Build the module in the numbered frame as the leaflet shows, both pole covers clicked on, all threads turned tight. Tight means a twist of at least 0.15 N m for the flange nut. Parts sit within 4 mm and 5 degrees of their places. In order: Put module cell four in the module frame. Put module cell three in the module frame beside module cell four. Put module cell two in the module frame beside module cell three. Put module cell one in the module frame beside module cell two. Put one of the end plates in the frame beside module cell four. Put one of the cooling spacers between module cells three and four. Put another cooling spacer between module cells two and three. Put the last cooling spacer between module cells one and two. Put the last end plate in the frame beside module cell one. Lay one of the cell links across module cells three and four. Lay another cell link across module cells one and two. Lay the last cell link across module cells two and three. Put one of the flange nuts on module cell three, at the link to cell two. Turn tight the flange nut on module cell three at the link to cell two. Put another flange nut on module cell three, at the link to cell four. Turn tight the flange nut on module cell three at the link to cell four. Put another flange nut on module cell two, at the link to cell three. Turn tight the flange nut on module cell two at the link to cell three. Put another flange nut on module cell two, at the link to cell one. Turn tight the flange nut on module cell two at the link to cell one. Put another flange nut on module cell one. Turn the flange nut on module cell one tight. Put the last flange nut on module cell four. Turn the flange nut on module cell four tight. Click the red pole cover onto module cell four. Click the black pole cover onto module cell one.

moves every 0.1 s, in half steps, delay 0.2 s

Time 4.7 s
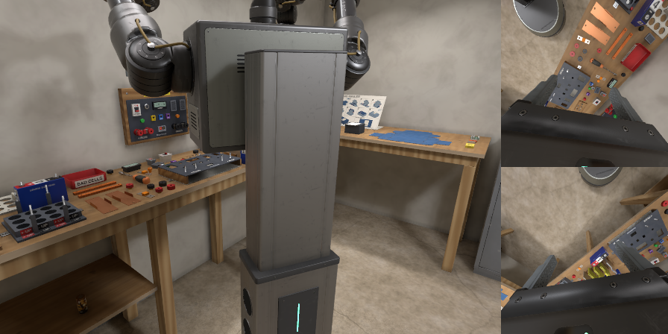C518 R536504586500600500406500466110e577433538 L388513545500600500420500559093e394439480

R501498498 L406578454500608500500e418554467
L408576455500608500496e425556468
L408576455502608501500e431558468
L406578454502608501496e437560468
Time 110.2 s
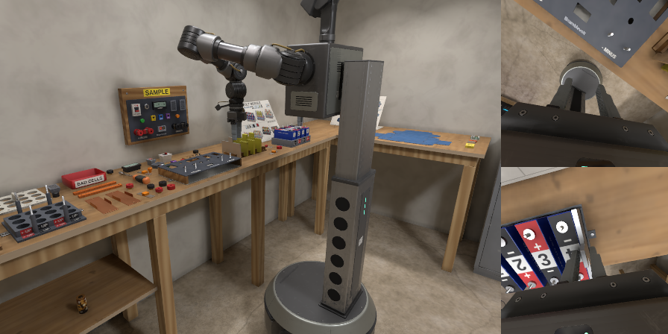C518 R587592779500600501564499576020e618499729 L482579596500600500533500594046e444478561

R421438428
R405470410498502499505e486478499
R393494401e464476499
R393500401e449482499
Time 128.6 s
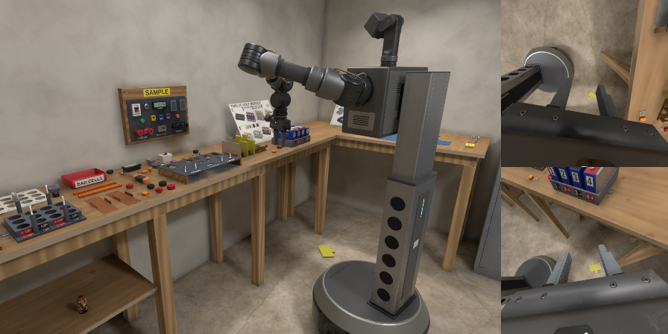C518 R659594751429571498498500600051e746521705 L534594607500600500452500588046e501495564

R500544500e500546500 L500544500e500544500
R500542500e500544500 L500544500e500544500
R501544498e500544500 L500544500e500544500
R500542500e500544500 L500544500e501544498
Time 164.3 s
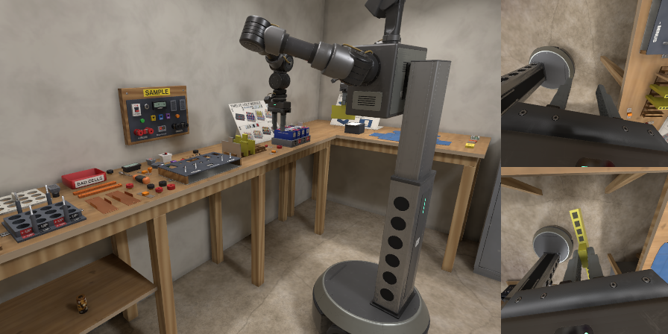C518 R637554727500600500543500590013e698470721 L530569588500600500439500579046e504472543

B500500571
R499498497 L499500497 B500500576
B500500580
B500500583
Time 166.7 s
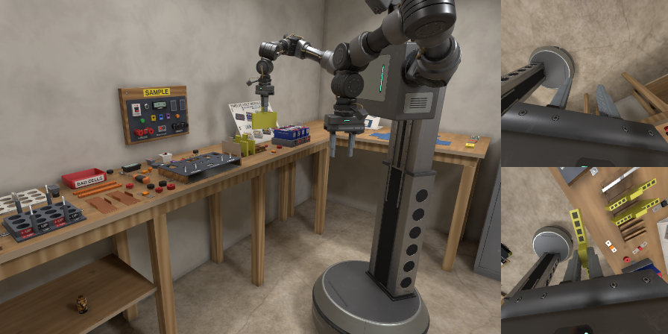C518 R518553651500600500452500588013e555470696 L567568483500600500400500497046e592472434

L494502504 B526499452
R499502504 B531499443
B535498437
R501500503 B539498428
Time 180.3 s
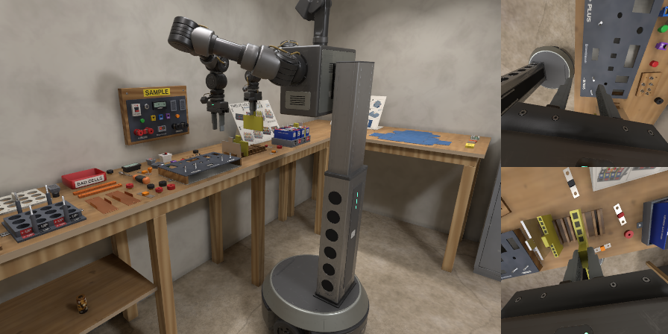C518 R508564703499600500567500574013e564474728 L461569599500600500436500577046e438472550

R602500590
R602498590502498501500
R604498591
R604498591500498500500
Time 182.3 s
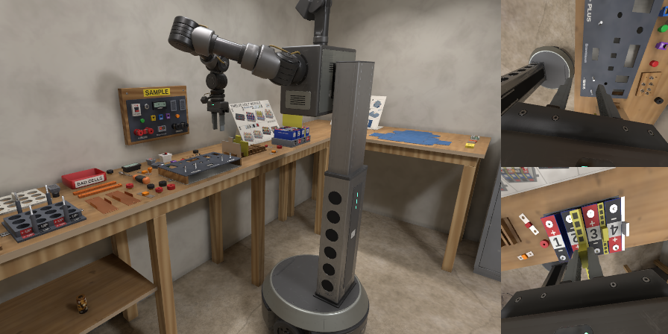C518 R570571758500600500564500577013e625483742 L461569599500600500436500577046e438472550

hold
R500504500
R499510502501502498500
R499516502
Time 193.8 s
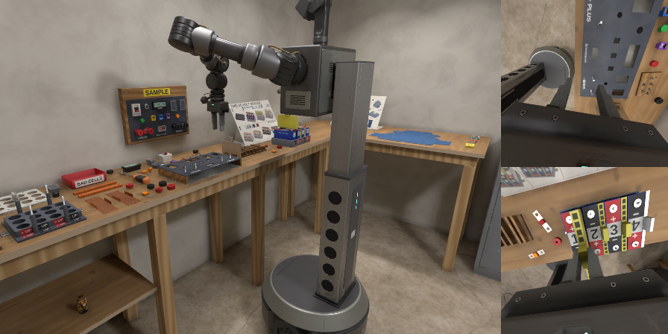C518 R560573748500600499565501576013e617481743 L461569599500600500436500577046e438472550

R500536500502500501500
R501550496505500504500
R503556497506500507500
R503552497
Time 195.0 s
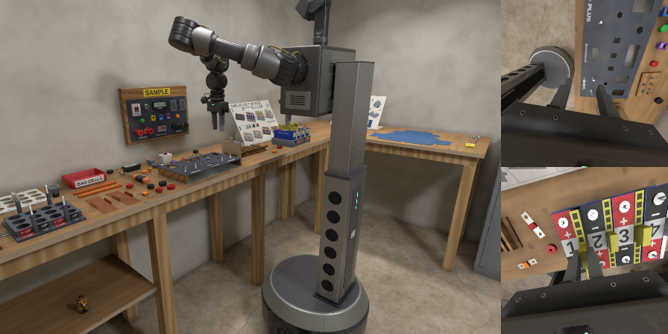C518 R561589747497600503565500576013e618492745 L461569599500600500436500577046e438472550

R494530504
R497522503
R500512500500500500500
hold
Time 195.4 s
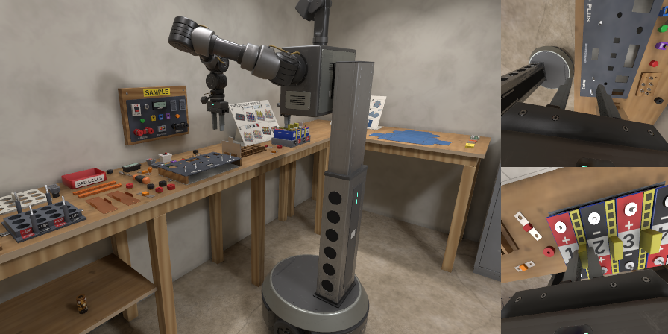C518 R560595748500600499565500576013e613495745 L461569599500600500436500577046e438472550

hold
hold
hold
R500502500501500498513
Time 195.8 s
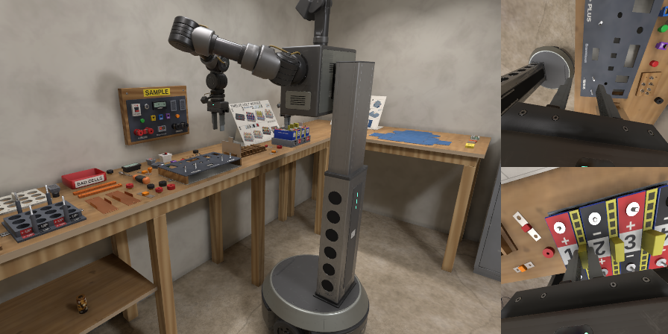C518 R560595748500600500565500576013e613495745 L461569599500600500436500577046e438472550

hold
R500500500
hold
hold
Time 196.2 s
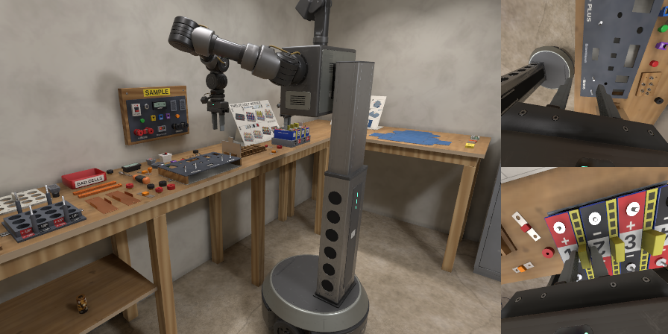C518 R561595748501600500565500576026e613495745 L461569599500600500436500577046e438472550

hold
R500500500
R500496500
R500472500
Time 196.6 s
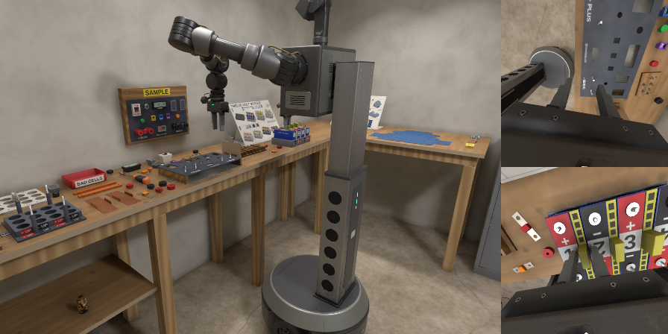C518 R560595748501600500565500576026e613495745 L461569599500600500436500577046e438472550

R496442499
R486410488
R469398470
R441416444e454446492
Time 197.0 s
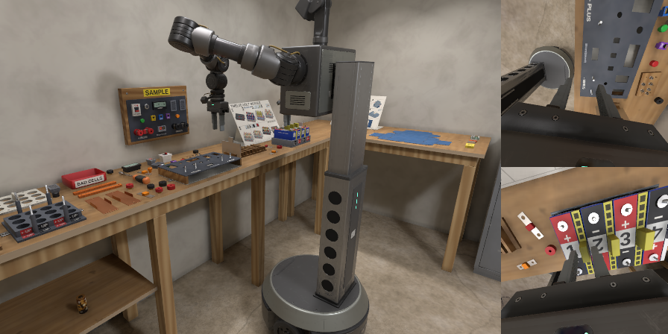C518 R559583747500600500565500576026e614491745 L461569599500600500436500577046e438472550

R415446423500502500500e418458491
R398478410e391474487
R393494406
R394500404
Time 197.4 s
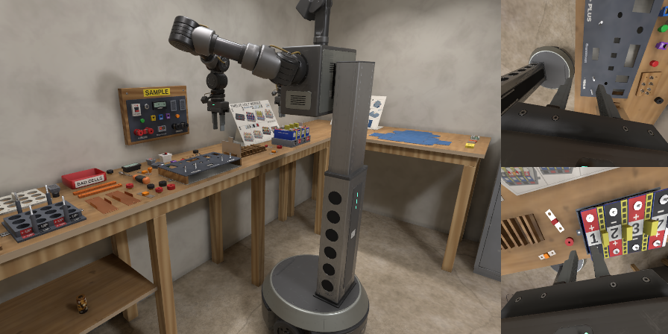C518 R543573732500600500566500575026e601482743 L461569599500600500436500577046e438472550

R395500402
R397500403
R395500402500502500503e378498449
R394500404e378480434
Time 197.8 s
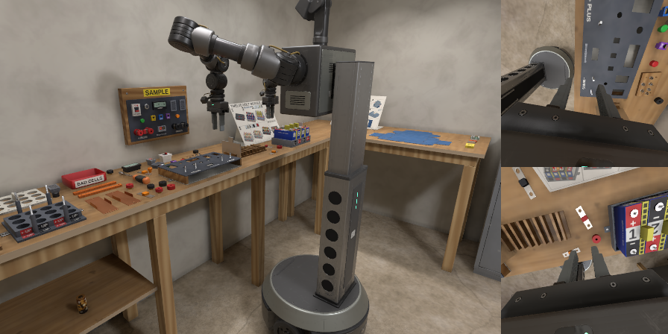C518 R523573714501600500566500575026e577482737 L461569599500600500436500577046e438472550

R394498404e383478425
R397498407e393488423
R398500405499502502500e399502419
R396500405
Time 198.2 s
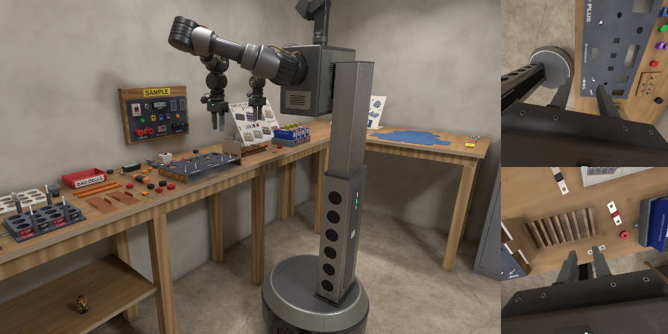C518 R503573695501600500566499575029e555480723 L461569599500600500436500577046e438472550

R396500405
R395500406
R397504407
R412518418
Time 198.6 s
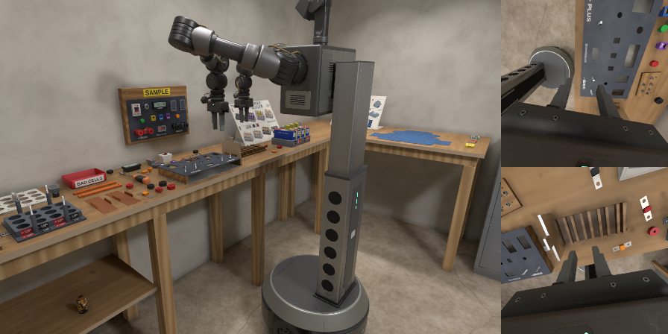C518 R482574677501600500567500574029e536482705 L461569599500600500436500577046e438472550

R433538437
R461554463
R484556487
R497538501499502502500
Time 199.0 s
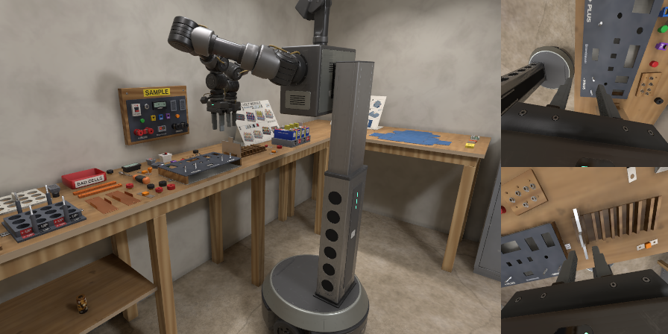C518 R471579666501600500567500574029e525489687 L461569599500600500436500577046e438472550

hold
R501502503
hold
hold
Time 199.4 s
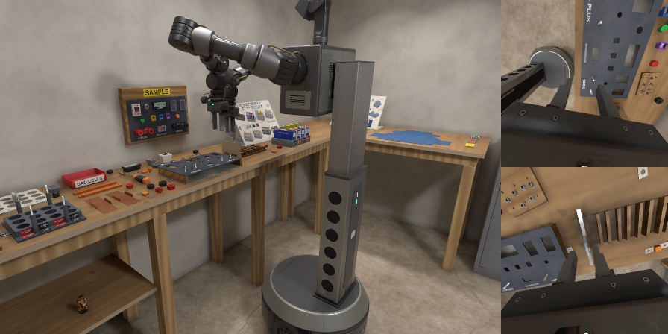C518 R471584666500600500568500574029e524492687 L461569599500600500436500577046e438472550

hold
hold
hold
hold
R503516503
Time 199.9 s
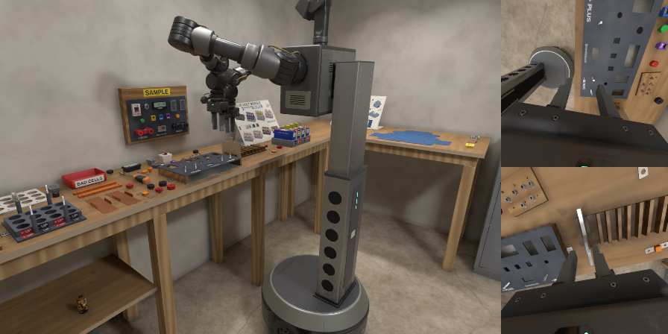C518 R471584666500600500568500574029e524492687 L461569599500600500436500577046e438472550

R507534505
R507548505
R503548503
R499544502
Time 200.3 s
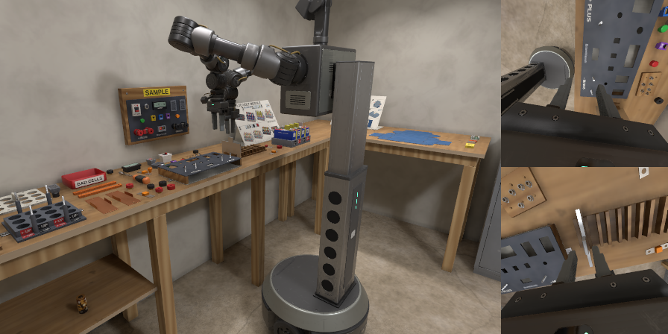C518 R471590667500600500568500574029e524496687 L461569599500600500436500577046e438472550

R500536500
R501522498
hold
hold
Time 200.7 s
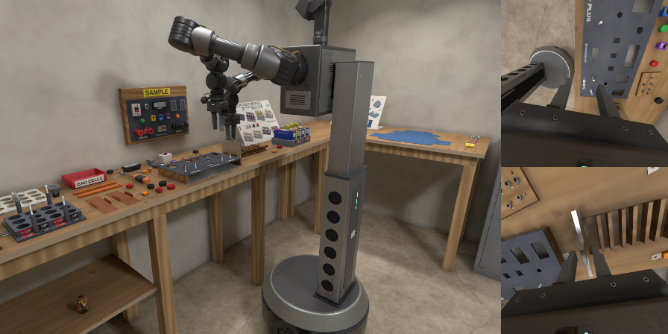C518 R471597667500600500568500574029e524501687 L461569599500600500436500577046e438472550

R500500500500498500471
hold
R500500500
hold
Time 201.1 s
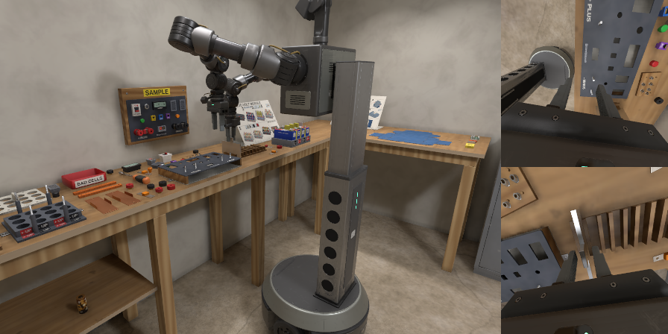C518 R471597667500600500567500574018e524501686 L461569599500600500436500577046e438472550

hold
hold
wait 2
R500474500
R502444501
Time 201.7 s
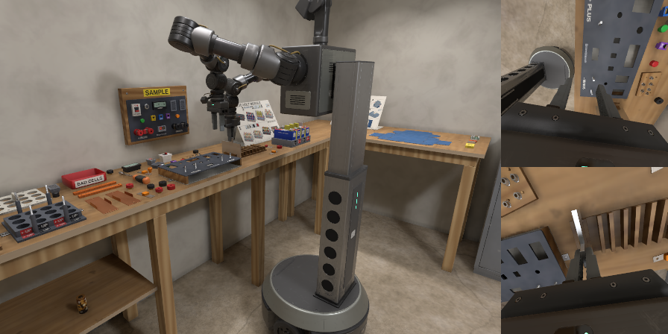C518 R471597667500600500567500574008e524501687 L461569599500600500436500577046e438472550

R504410506e510428513
R516394513
R539388533
R563398553
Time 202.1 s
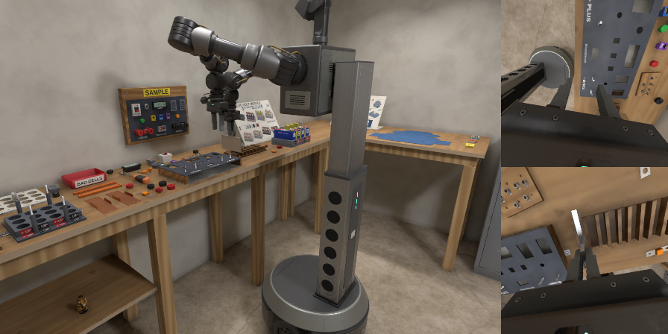C518 R473581668500600500567500574008e525490689 L461569599500600500436500577046e438472550

R587428578
R604458591
R611480598501498498500
R612488597
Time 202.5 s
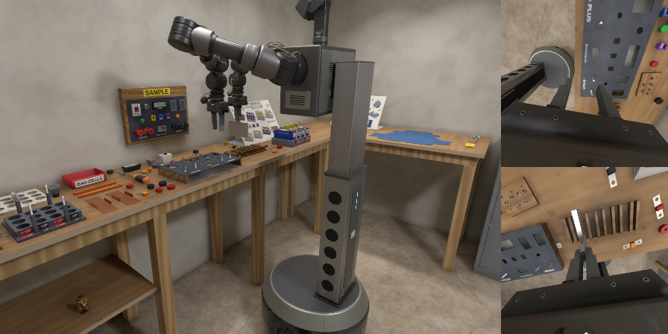C518 R489568683500600500567500574008e539478707 L461569599500600500436500577046e438472550

R612490597e606482590
R613490595e613484584
R610490596500498500500e617486575
R612490597e621494568
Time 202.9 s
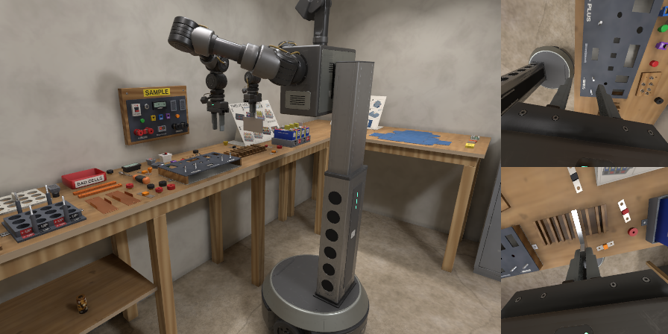C518 R508567699500600500566500575008e559475725 L461569599500600500436500577046e438472550

R611490598e627496559
R610490596499498497500e627496549
R610490596e629496539
R609492593500498500500e626500529
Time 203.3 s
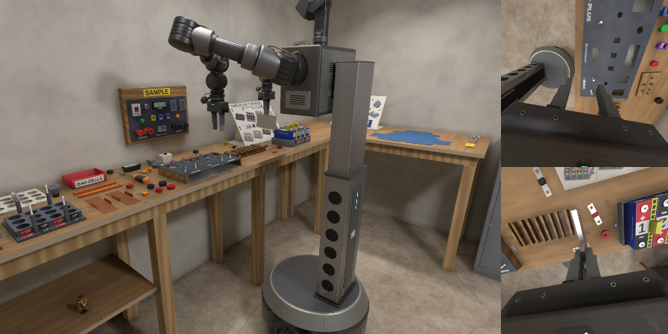C518 R529565718500600500565500576008e583474737 L461569599500600500436500577046e438472550

R603496588
R590506577
R560526550
R527542524501500498500
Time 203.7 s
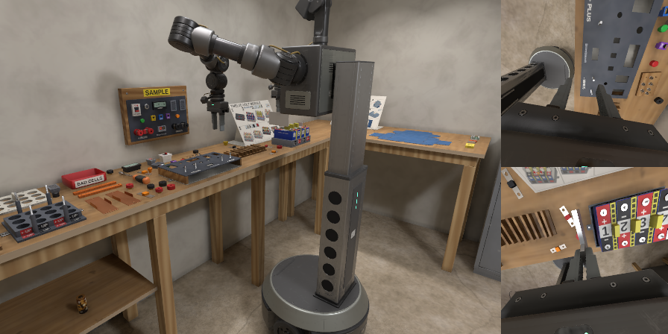C518 R550565736499600500565501576008e606476741 L461569599500600500436500577046e438472550

R503534503
R496516499
hold
hold
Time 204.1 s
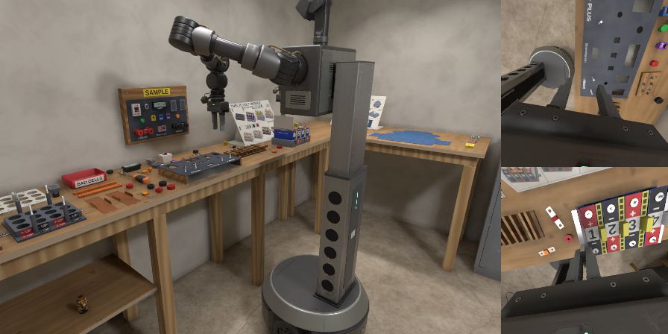C518 R552571738500600500564500576008e608480743 L461569599500600500436500577046e438472550

hold
hold
hold
hold
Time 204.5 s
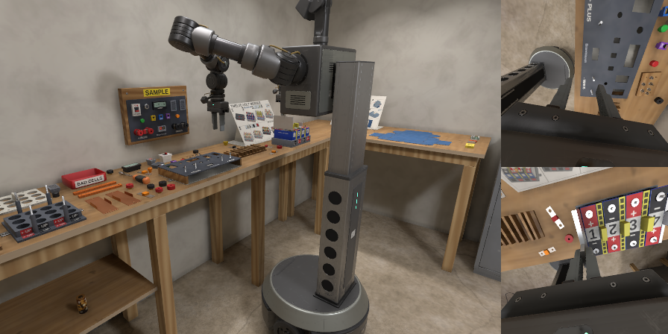C518 R552571737500600500564500576008e608480743 L461569599500600500436500577046e438472550

hold
hold
R501502498
R498508499
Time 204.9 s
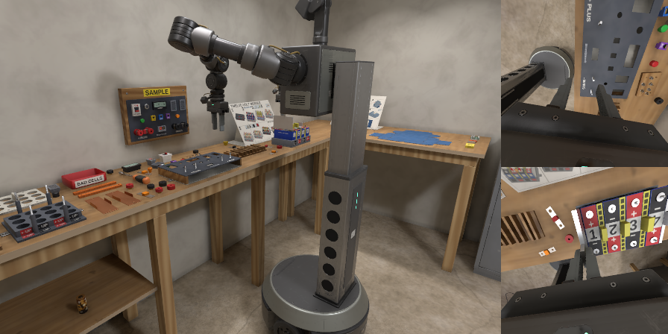C518 R552571737500600500564500576008e608480743 L461569599500600500436500577046e438472550

R498516499
R500522500
R501536498501500503500
R503548497505500504500
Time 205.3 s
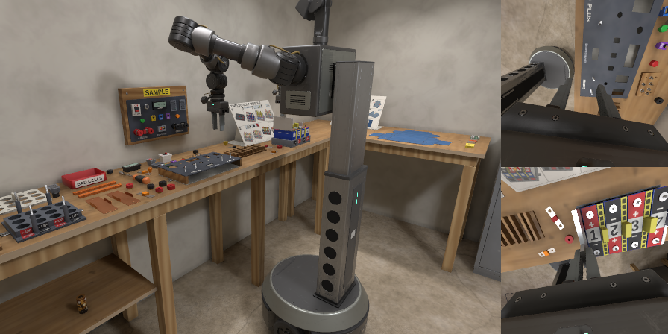C518 R552574737500600500564500576008e607481743 L461569599500600500436500577046e438472550

R503554497504500506500
R503552497504500506500
R503538499
R501524498
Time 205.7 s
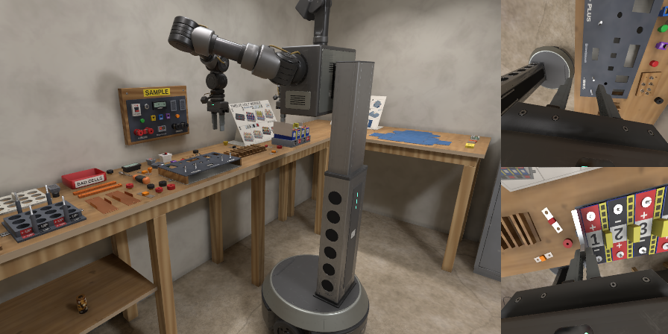C518 R552585737497600503564500576008e608488744 L461569599500600500436500577046e438472550

R503510497
R505506493
R504508495
R501512498499500497500e489500500
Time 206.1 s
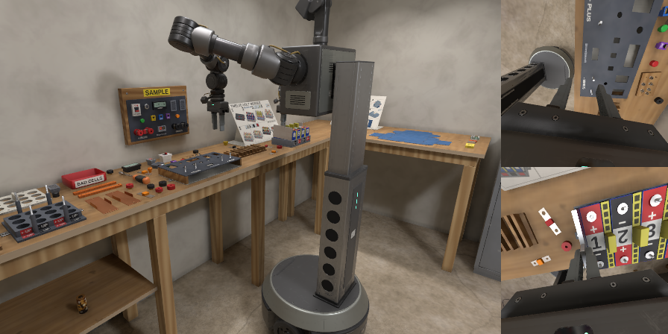C518 R553588736496600503564500577008e608490744 L461569599500600500436500577046e438472550

R497520503497500497500
R494526504494500493500
R494528504e480526501
R495522502497500497500e493530501
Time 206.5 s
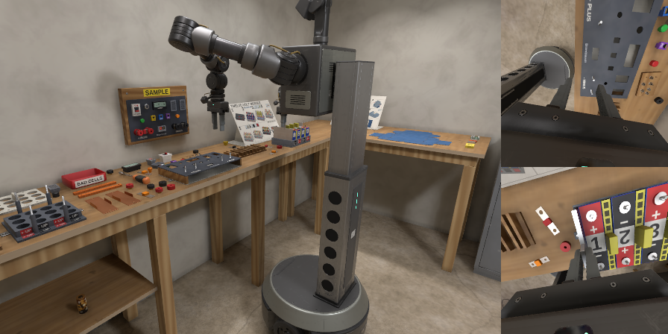C518 R552592737499600501564500576008e605491744 L461569599500600500436500577046e438472550

hold
R501504498
R501498498
hold
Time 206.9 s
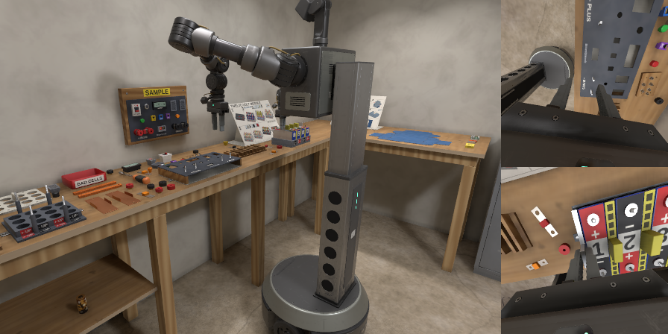C518 R552595737500600500565500576008e604495745 L461569599500600500436500577046e439472549

hold
R500500500500498500512
hold
hold
hold
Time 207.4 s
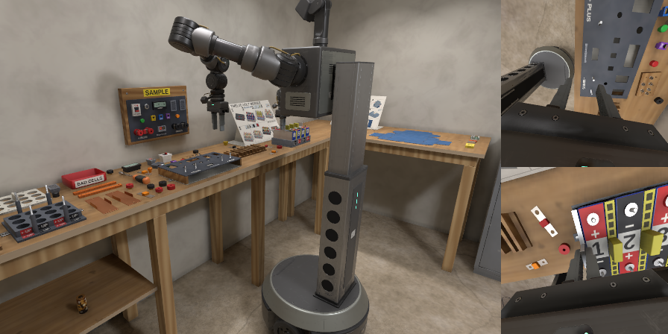C518 R552595737500600500564500577019e604495745 L461569599500600500436500577046e439472549

hold
hold
hold
R500470500
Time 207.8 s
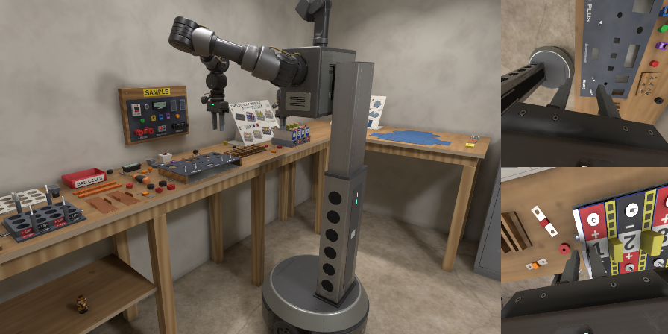C518 R552595737500600500564500577020e604495745 L461569599500600500436500577046e439472549

R500440496500500500505
R498410473500498500500
R497406443500496500511
R491430404500492500500
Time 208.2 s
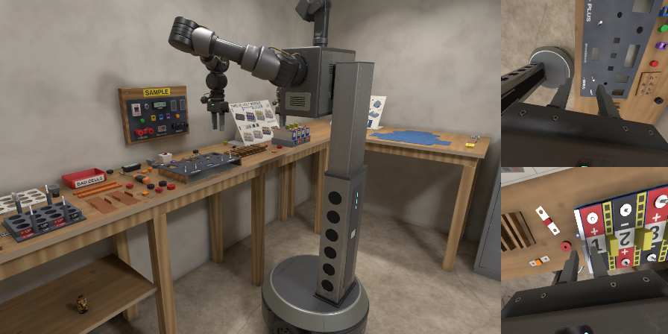C518 R552585736500600500564500577025e606490744 L461569599500600500436500577046e439472549

R485466376500490500507e444468489
R474492360499488497500
R459500365499488497500
R439508377498488499500
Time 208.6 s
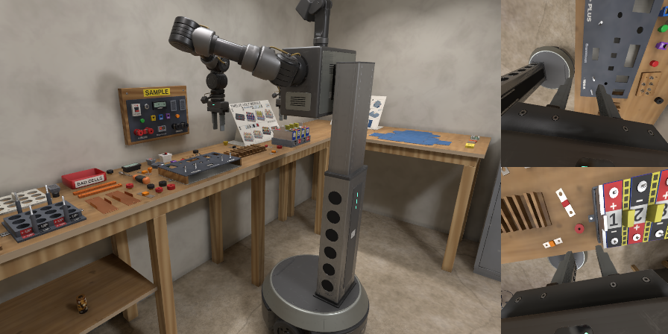C518 R548576712500600501558500581041e598483742 L461569599500600500436500577046e439472549

R428520394498488499500e369504461
R437546421498490499500
R454572447500494500500
R474586473
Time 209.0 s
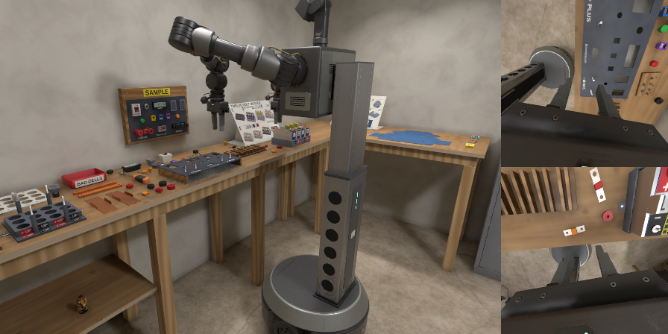C518 R537580694501600500553499585041e573485735 L461569599500600500436500577046e439472549

R487586488499498502500
R497584497
R500582500
R500574500
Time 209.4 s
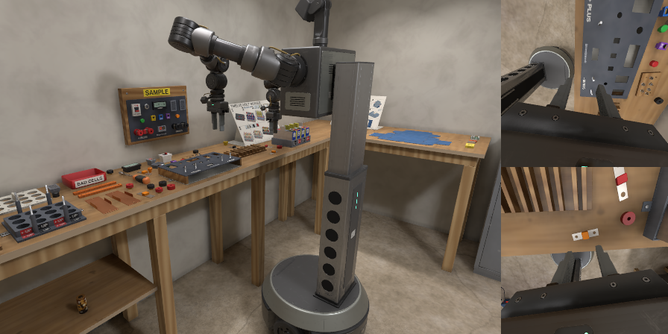C518 R533598691500600500551500586041e565498733 L461569599500600500436500577046e439472549

R500562500e495546496
R502538501
R500516500
hold
